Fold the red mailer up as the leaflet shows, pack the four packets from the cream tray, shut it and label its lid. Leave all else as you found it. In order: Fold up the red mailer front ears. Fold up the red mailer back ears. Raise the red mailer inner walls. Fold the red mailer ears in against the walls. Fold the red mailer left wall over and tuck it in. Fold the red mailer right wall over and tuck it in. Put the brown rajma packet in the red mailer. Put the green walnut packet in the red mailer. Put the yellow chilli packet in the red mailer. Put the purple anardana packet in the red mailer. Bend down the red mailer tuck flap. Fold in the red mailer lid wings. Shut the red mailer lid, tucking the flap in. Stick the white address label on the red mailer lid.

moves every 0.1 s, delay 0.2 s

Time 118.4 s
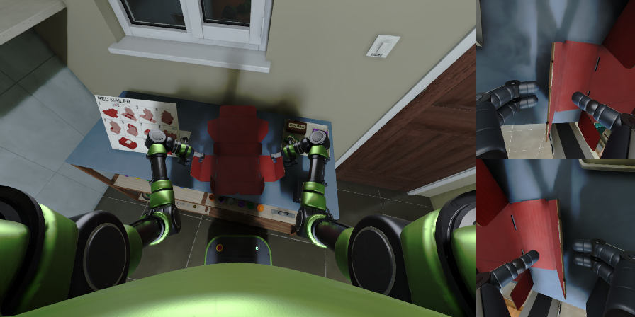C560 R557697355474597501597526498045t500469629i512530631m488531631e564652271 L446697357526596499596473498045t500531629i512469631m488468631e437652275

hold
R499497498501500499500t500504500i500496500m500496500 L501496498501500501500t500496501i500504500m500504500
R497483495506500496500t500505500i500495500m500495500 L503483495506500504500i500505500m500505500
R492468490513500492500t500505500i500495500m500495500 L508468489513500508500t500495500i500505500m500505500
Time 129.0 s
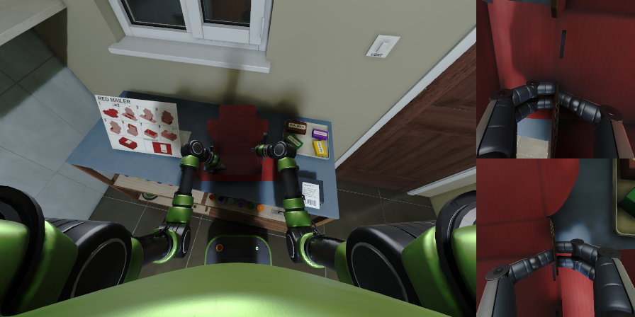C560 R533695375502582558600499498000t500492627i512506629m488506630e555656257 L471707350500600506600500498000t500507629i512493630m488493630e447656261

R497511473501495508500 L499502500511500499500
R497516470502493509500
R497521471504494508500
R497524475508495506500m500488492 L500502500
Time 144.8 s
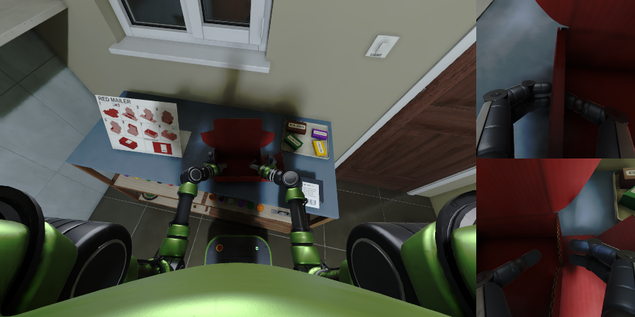C560 R532693358485559579599509512043t500469631i512529632m488528632e556656231 L472704360502573568600498499007t500511628i512487630m488487630e444657237

R523480502458500500500
R544480506463499502500
R565483508469498507500
R578488509474496511500
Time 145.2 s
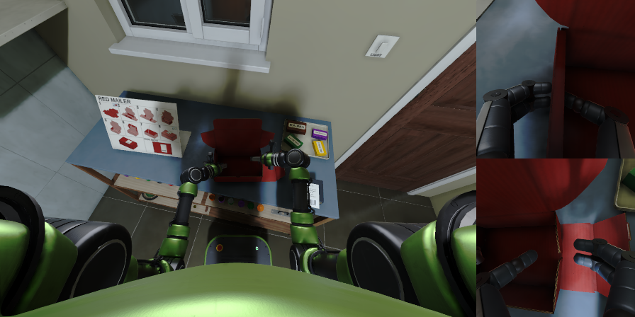C560 R534686357484587548599514508050t500466631i512533632m488533632e556657248 L472704360502573568600498499007t500511628i512487630m488487630e445657237

R583500508480498516500
R581515506485501521500
R565530504489502521500
R541540502493500516500
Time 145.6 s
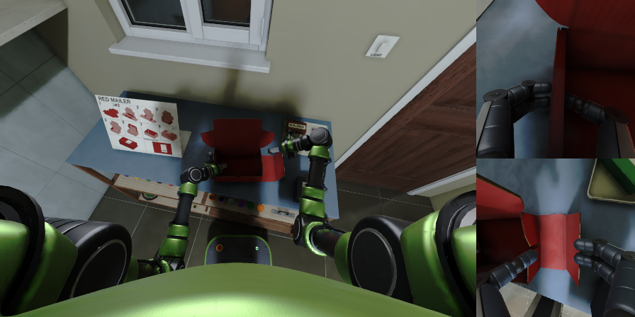C560 R552683358476595522597523505050t500466631i512533632m488533632e563654268 L472704360502573568600498499007t500511628i512487630m488487630e445657237

R520536500496499510500
R507524500
hold
hold
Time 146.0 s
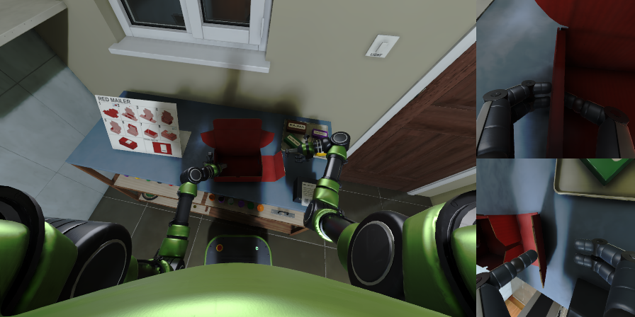C560 R571693359455589511589545501050t500466631i512533632m488533632e572650277 L472704360503573568600498499007t500511628i512487630m488487630e444657237

hold
hold
hold
hold
hold
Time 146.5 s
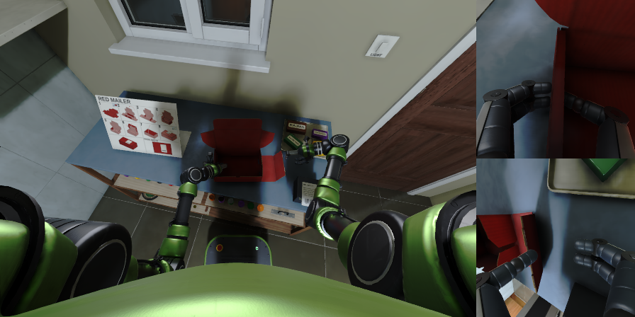C560 R572696359454588510589546501050t500466631i512533632m488533632e573649278 L472704360503573568600498499007t500511628i512487630m488487630e444657237

R499500500
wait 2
R493511499499498502500
R486520499498496505500
R474519499498496510500
R464512499499497513500
R457506499499498511500
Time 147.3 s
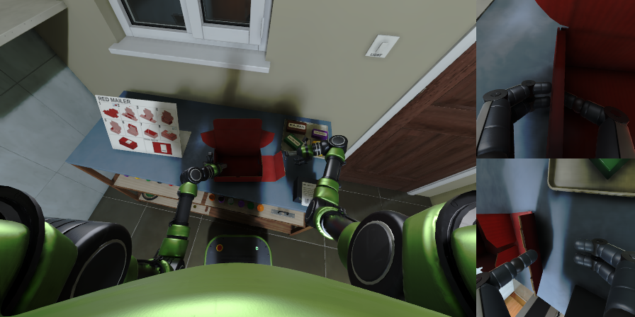C560 R570699359452587508588548502050t500466631i512533632m488533632e573649278 L472704360503573568600498499007t500511628i512487630m488487630e444657237

R455505498499499507500
R456506498498500498500
R460508498497501490500
R468509498496501486500
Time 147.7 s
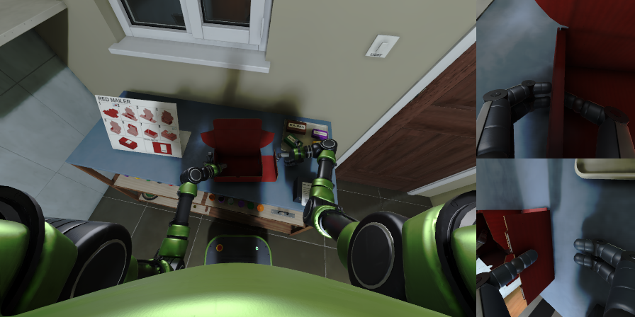C560 R558702359442581506582558504050t500466631i512533632m488533632e571649279 L472704360503573568600498499007t500511628i512487630m488487630e444657237

R476509499497501486500
R484507499498501490500t500498501
R490504500
R494501500500500499500
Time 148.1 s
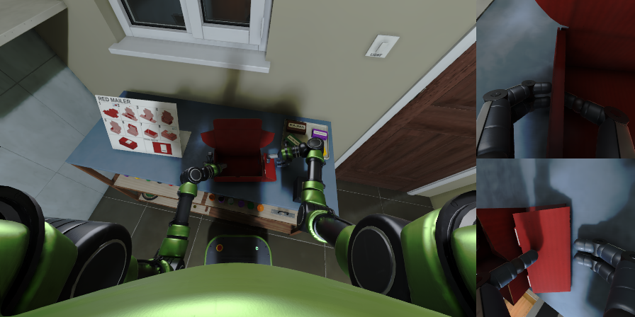C560 R547705359452588503588548501049t500467630i512533632m488533632e565651276 L472704360503573568600498499007t500511628i512487630m488487630e444657237

R497498500500500502500
R499494499501499507500
R501491499502499513500i500498500m500498500
R501487499504499518500
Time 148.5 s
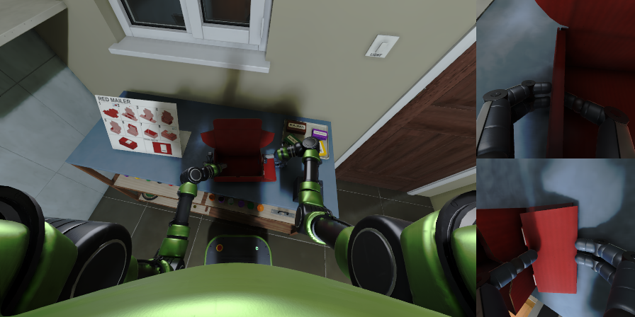C560 R545705359456590502590544500051t500466631i512534632m488534632e564652275 L472704360503573568600498499007t500511628i512487630m488487630e444657237

R500483499505499520500i500497500m500497500
R496477498509498520500i500496500
R490473496513498518500
R479470495518498513500i500495499m500496500
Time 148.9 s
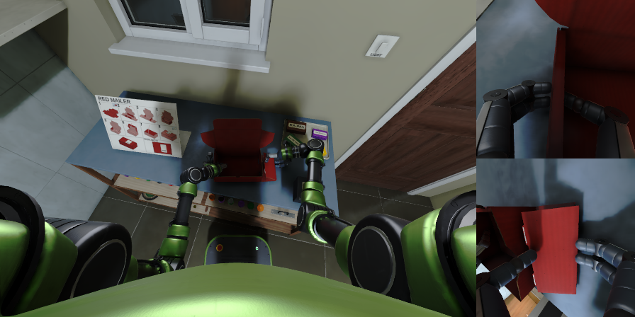C560 R545702358442581505582558503053t500465631i512536632m488535632e566651276 L472704360503573568600498499007t500511628i512487630m488487630e444657237

R469471494521499508500i500494499m500496500
R458476494521499504500i500493499m500496501
R454484495518500501500i500495500
R460494497514503491500t500501500m500501501
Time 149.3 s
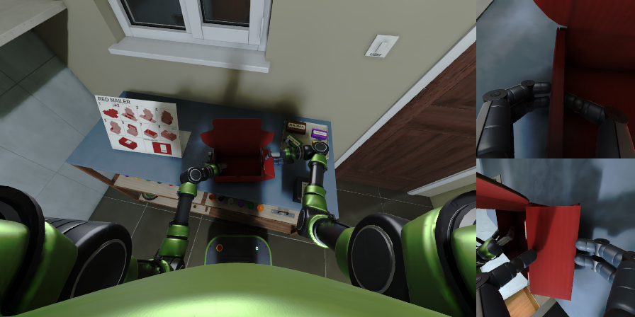C560 R541692358431570516572567515051t500465631i512534632m488533631e564653271 L471704360502573568600498499007t500511628i512487631m488487631e444657237

R469504499510507481500m500502500 L500507500
R478512501507512472500
R485516502506515467500i500499500
R490515503505516466500
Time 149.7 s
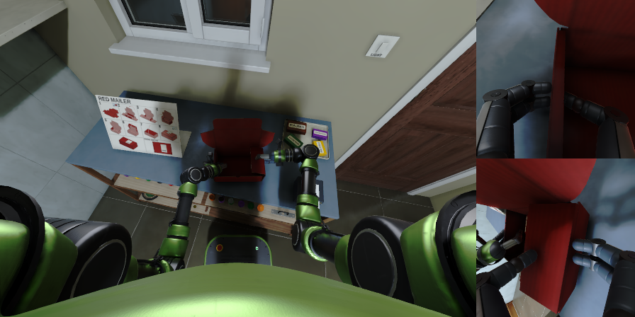C560 R529690357437572530578558523049t500466631i512531632m488532632e559656261 L472704360503573568600498499007t500511628i512487630m488487630e444657237

R492513503505515469500i500499500
R495508503504510478500t500500499i500499500
Ri500499500
hold
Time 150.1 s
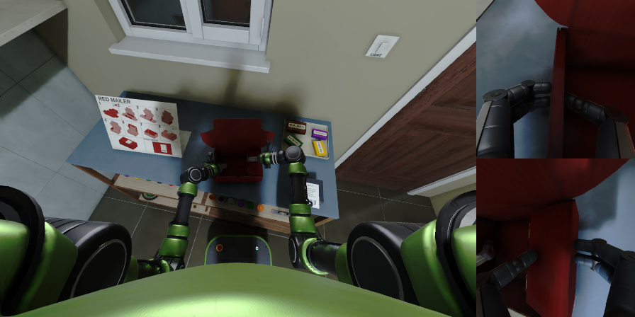C560 R526695358471587541596526512050t500466631i512532632m488533632e556657252 L472704360502573568600498499007t500511628i512487630m488487630e444657237

R499502501500501498500
hold
R499501500
hold
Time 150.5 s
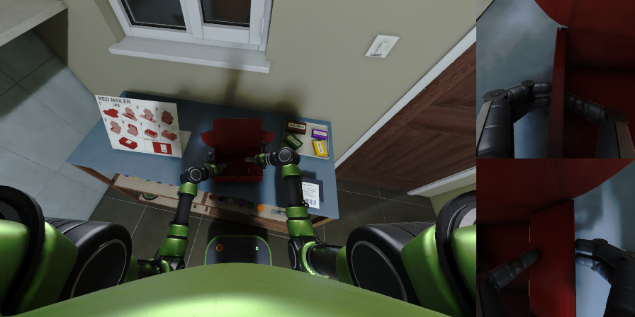C560 R526696359483588544599515507051t500466630i512533632m488534632e556657250 L472704360502573568600498499007t500511628i512487630m488487630e444657237

R499501500500500500500t500504499i500497500m500497500
R500503501504501499500t500511496i500492498m500492498
R500505501508502497500t500516493i500488496m500487496
R500508501510502496500t500515493i500486495m500486495
R500510501510502495500t500512495i500484494m500484494
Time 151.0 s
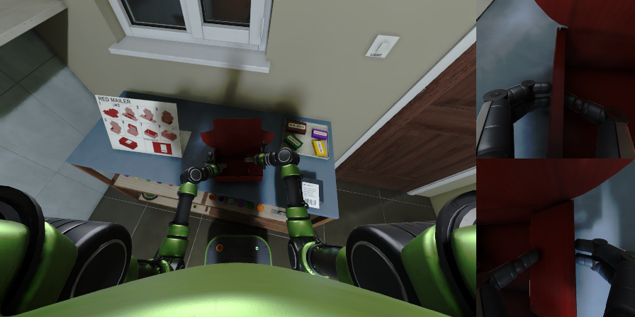C560 R526696359484588545599515507046t500469629i512532632m488533632e555657249 L472704360502573568600498499007t500511628i512487630m488487630e444657237

R500511500510503495500t500507499i500484495m500484495
R500513500509503495500i500485495m500485496
R499514499509503496500t500504499i500489497m500489498
R499515499508502497500
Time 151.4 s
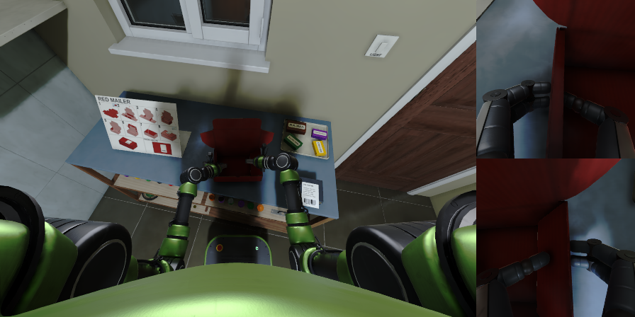C560 R527697360490583555599509505023t500484623i512524629m488524628e555657245 L471704360502573568600498499008t500511628i512487631m488487631e444657237

R500514499508502497500
R502513500508502498500t500505499i500489498m500489498
R503512500506502498500
R504512500i500490498m500490498
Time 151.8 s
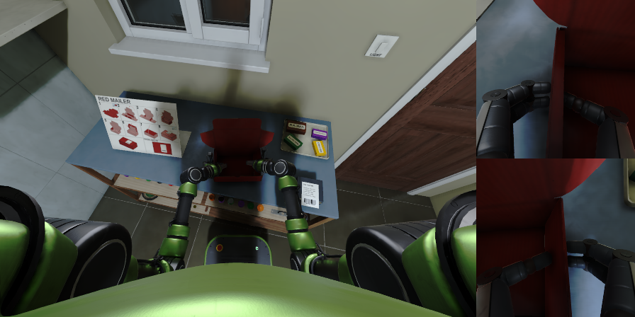C560 R528700360495577563600504503016t500487622i512520628m488520627e556657240 L472704360502573568600498499008t500511628i512487631m488487631e444657237

R504513500t500506499i500490497m500490498
R504513500
Rt500507499
Rt500507498i500492498m500492498
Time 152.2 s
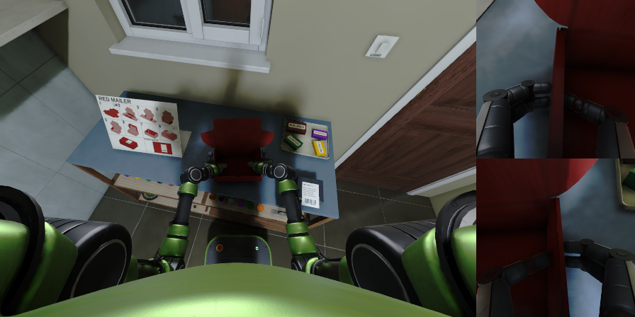C560 R530701361498573568600502502012t500488623i512516628m488517627e556657238 L472704361502573568600498499007t500511628i512487631m488487631e445657238

hold
hold
Rt500507498i500492498m500492498
hold
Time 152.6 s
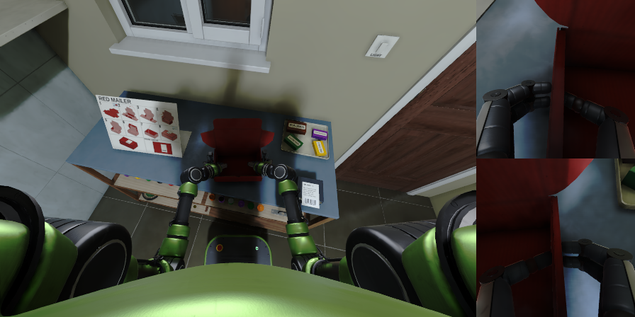C560 R531701361498573568600501501008t500489623i512515628m488515628e557657238 L472704361502573568600498499007t500511628i512487631m488487631e445657238

hold
hold
R501510501
R501512500500500500500
